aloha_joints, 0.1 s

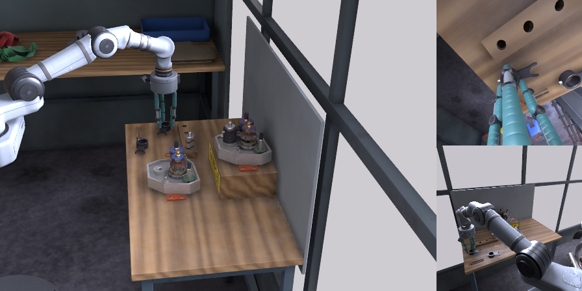R joints -37 14 62 51 -22 79 -10, 645 288 32, 0 0 -100, 18 -98 0, 43. Torso joints 759. Base. Camera 519 -1633 1020, 15 86 -49, 99 -16 2
[-0.641, 0.242, 1.090, 0.890, -0.387, 1.374, -0.174, 0.33, 0.759, 0.000, 0.000, 0.000]

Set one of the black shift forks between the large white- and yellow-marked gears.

[-0.633, 0.253, 1.023, 0.954, -0.388, 1.377, -0.238, 0.27, 0.760, 0.000, 0.000, 0.000]
